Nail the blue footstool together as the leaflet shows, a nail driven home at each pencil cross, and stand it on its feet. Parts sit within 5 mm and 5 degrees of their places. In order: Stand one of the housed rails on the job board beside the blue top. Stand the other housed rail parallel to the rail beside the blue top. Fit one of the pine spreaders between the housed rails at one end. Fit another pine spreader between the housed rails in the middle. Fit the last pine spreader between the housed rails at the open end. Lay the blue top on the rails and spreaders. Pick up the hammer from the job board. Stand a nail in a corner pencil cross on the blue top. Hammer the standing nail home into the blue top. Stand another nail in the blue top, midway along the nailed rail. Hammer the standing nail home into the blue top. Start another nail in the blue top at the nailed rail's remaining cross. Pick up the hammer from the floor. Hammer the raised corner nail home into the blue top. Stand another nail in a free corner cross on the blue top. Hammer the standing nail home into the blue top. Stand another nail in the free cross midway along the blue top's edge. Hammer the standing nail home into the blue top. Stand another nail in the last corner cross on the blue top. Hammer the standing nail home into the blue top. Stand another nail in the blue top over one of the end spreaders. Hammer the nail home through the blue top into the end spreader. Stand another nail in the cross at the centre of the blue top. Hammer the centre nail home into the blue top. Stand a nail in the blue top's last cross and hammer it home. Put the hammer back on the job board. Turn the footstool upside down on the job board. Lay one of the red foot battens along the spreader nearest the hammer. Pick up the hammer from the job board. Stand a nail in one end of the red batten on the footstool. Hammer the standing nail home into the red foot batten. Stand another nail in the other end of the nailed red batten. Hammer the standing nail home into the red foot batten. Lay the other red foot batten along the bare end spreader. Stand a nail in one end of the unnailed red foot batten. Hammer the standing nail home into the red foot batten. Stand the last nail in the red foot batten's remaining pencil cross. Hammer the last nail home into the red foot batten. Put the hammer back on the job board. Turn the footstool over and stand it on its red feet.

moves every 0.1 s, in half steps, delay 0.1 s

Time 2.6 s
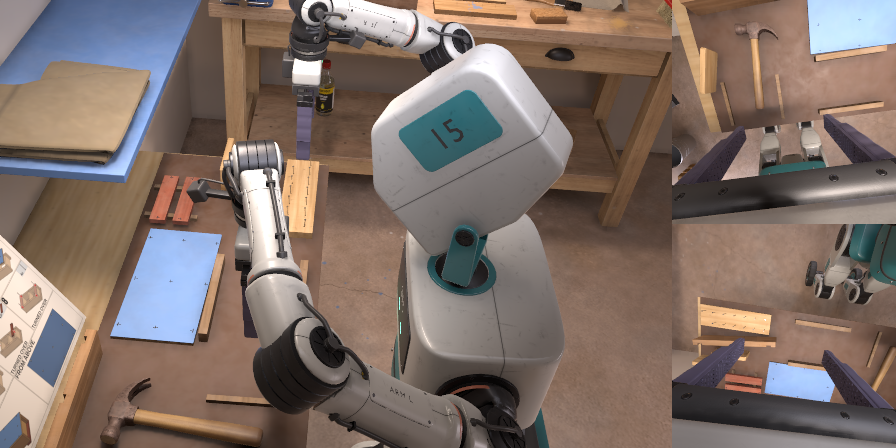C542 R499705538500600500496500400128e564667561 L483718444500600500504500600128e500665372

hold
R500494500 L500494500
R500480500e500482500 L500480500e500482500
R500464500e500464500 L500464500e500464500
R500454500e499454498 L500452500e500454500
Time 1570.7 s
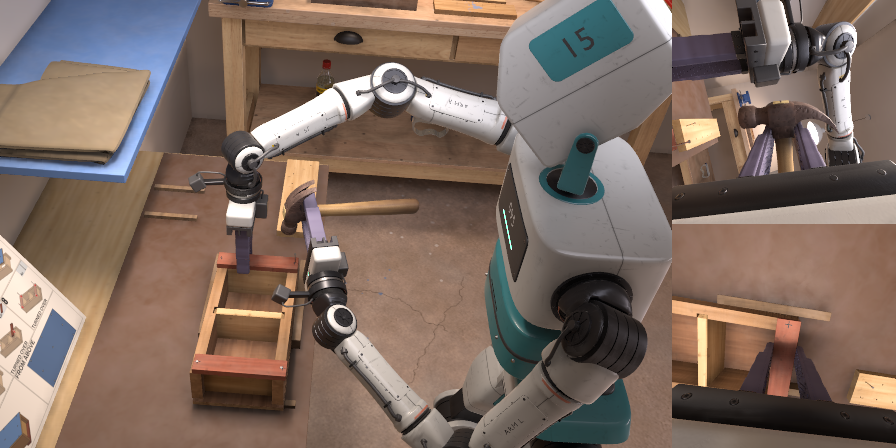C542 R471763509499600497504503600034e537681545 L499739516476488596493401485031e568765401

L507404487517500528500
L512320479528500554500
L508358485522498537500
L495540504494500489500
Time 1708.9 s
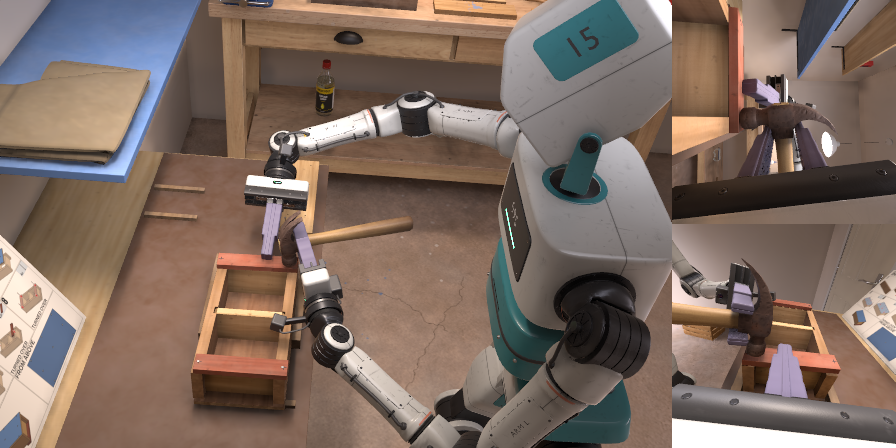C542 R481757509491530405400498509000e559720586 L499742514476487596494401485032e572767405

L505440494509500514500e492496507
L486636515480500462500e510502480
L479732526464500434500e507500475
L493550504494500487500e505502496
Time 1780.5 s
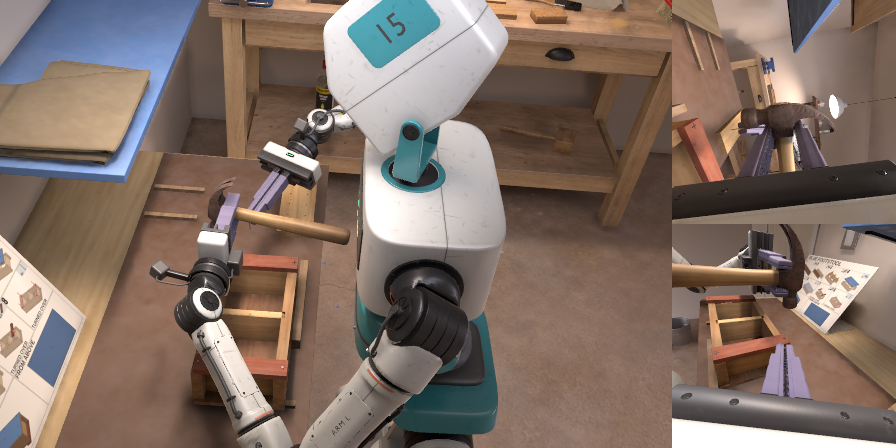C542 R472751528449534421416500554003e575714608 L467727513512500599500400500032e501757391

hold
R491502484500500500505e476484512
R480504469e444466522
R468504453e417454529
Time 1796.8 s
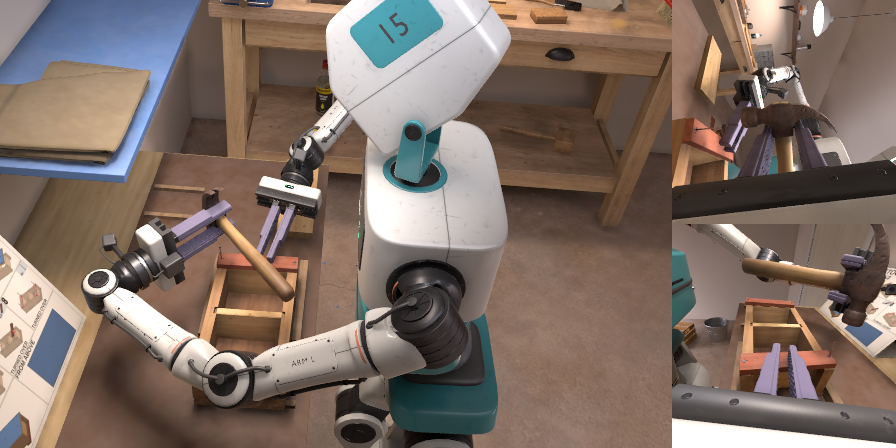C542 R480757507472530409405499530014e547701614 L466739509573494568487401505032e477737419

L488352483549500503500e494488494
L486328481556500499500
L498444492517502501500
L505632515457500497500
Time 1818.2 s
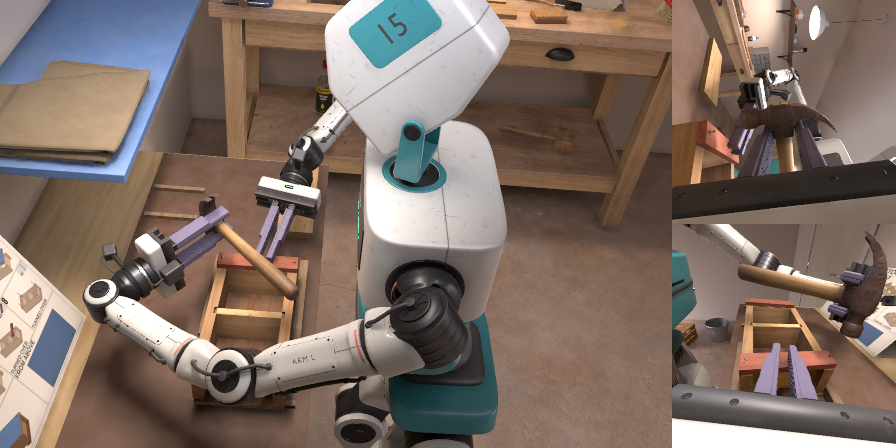C542 R480757508472530409404500530014e547701614 L463725508572478566486402484032e477736422

L510636520456500506500
L517730532423500510500e504504511
L502546506485500500500
L486360475546500494500
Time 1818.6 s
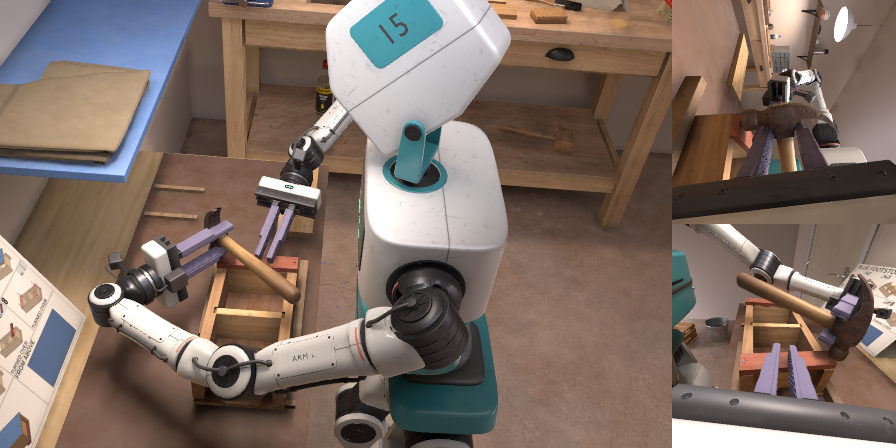C542 R481757507472530409404500530014e547701614 L465744510572497569490401507032e477736422

L480336477555500489500e496496495
L493444492516502497500e493488498
L510632520456500506500e502502499
L516728531424500512500e508508512
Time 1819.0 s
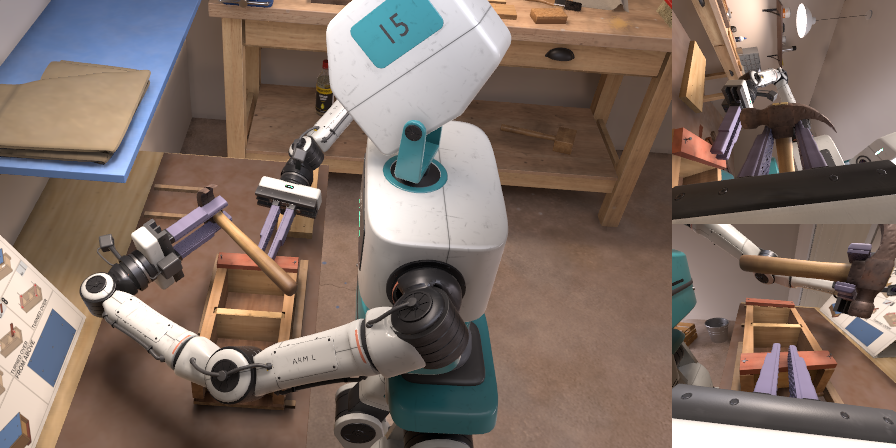C542 R481757507472530409404500530014e547701614 L464736510572490568488401498032e477736422

L501546504485500500500e502504499
L486360477546500494500e498500488
L480336477555500489500e498498494
L493444492516502499500e496490501
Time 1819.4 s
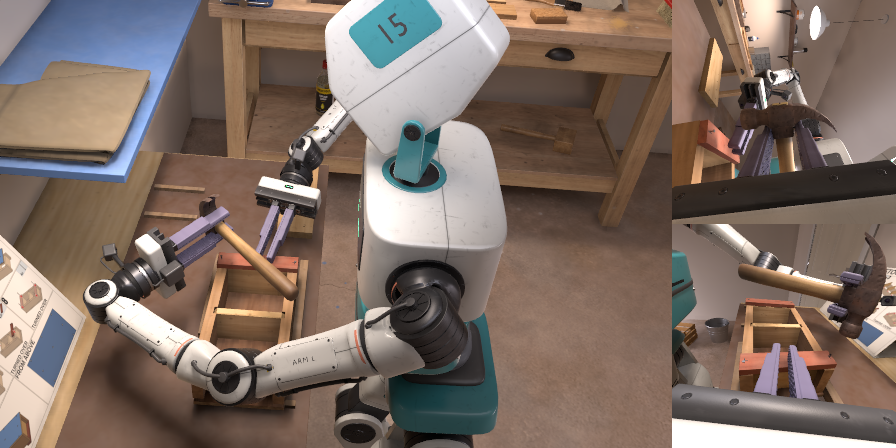C542 R480757508472530409404500530014e547701614 L463725508572479566486402484032e477736422

L510634520456500506500e502504499
L519728532423500510500e505506509
L501546504485500500500e502504499
L485360478546500494500e499500490
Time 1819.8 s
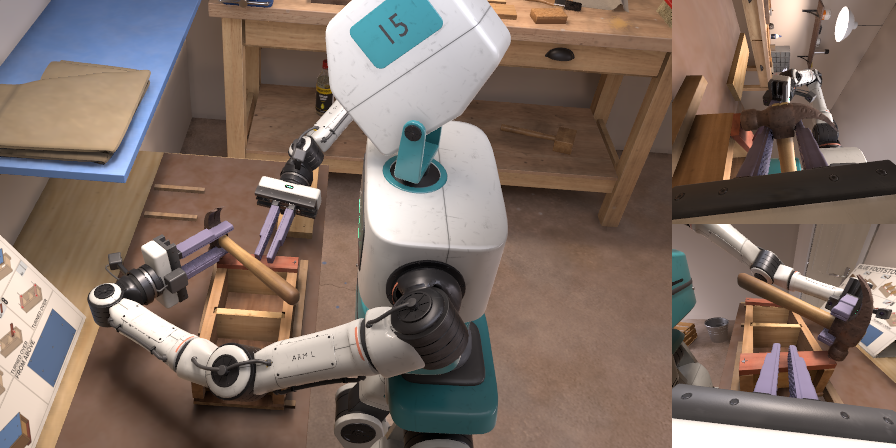C542 R481757507472530409404500530014e547701614 L465744510573497569490401507032e477736422

L480336477555500489500e498498494
L495444491515502500500
L510634520456500506500
L516730531423500510500
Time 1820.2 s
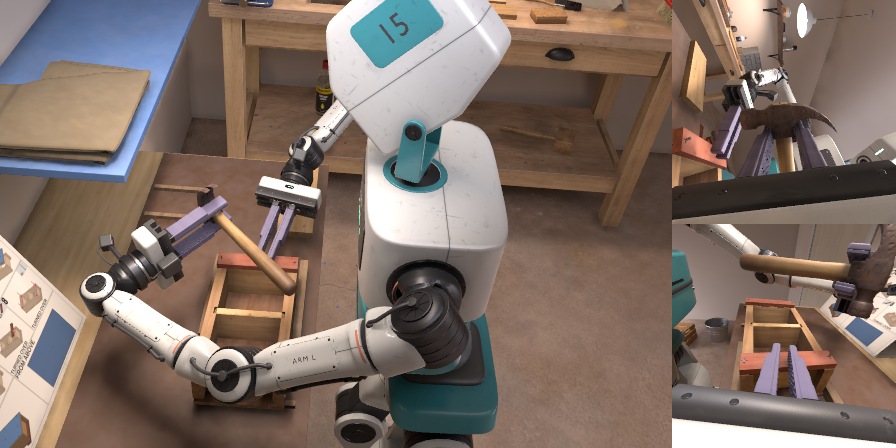C542 R481757507472530409404500530014e547701614 L464736510573490568488401498032e477736422

L502548506485500500500e501504497
L487364479543500497500e496496480
L491376478535500506500e492492469
L511490488489500525500e489484459
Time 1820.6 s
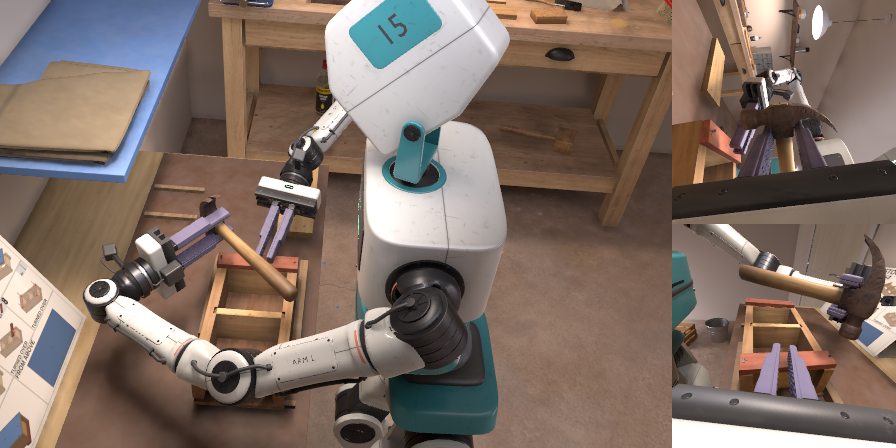C542 R480757508472530409404500530014e547701614 L464728508573487567491401490032e476736420

L511542496477498520500
L500516500
hold
hold
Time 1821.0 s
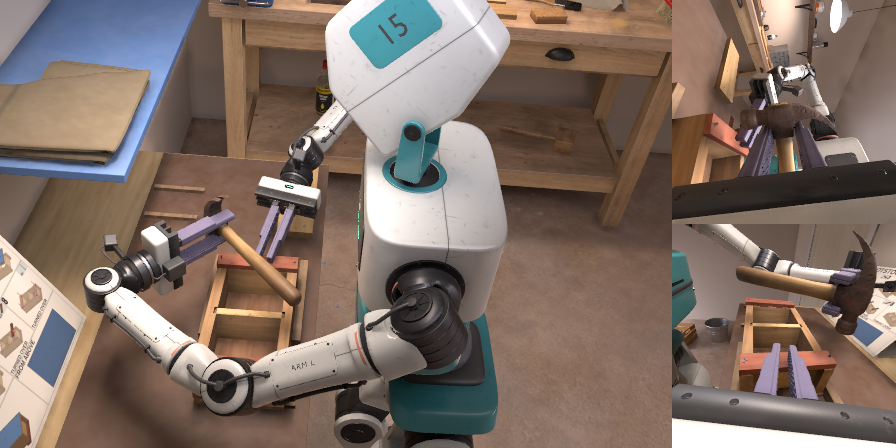C542 R480757508472530409404500530014e547701614 L466734508573500569500400501032e476735415

hold
hold
hold
Le494488494
Le489480491
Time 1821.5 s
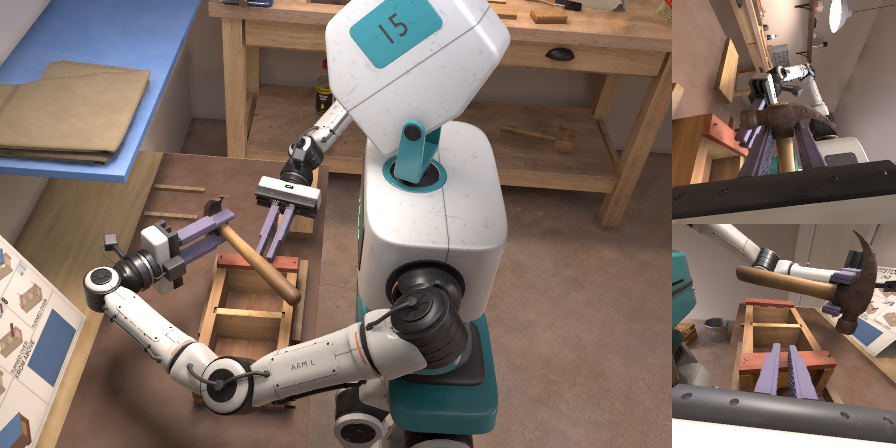C542 R480757508472530409404500530014e547701614 L466734508573500569500400500032e476734415

L496500501500500500500
hold
hold
L489462499523502480500
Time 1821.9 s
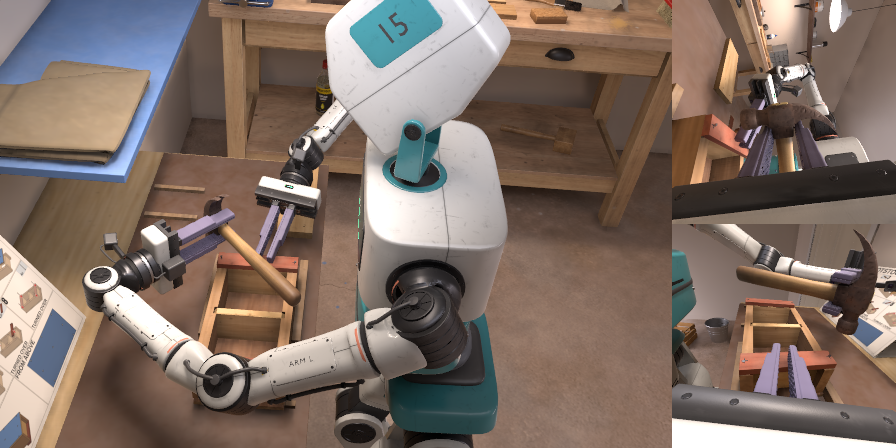C542 R480757507472530409404500530014e547701614 L466734508573500569500400500032e475732414

L480432498544504465500e518530557
L485450499532502475500e513524546
L495500504506500492500e510514518
L507604517465500503500
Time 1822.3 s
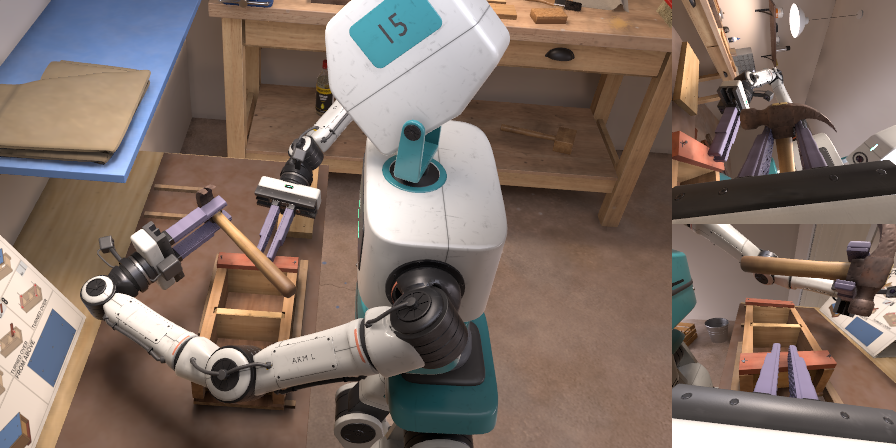C542 R480757508472530409404500530014e547701614 L463726507572476565484403481032e477737422

L518708530432500509500
L513658521449500506500
L492444494516500499500e498498492
L482346476553500489500e498502486
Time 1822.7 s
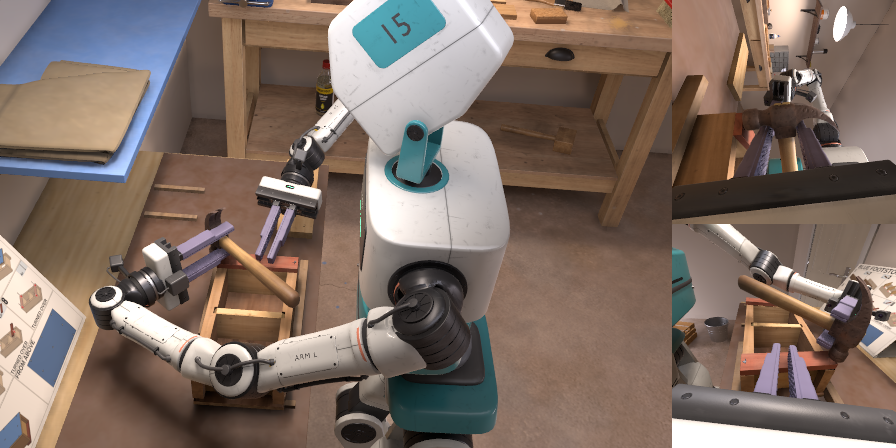C542 R481757507472530409404500529014e547701614 L465743510572492569487401501032e478738423

L481352481549500491500
L501500497498500501500
L515682527439500507500
L512694525435500508500
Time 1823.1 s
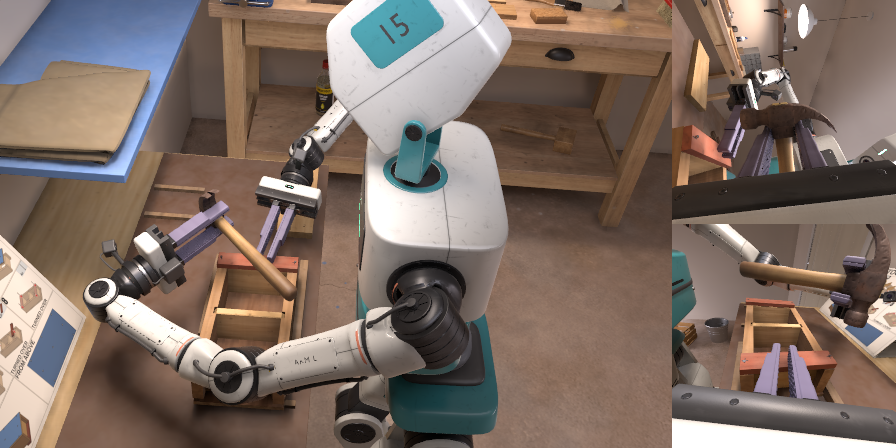C542 R481757507472530409404500530014e547701614 L465743510572491569487401501032e478738423

L494464495511500496500e497496497
L484350476551500490500e496496487
L481352481549500491500
L500500500498502501500
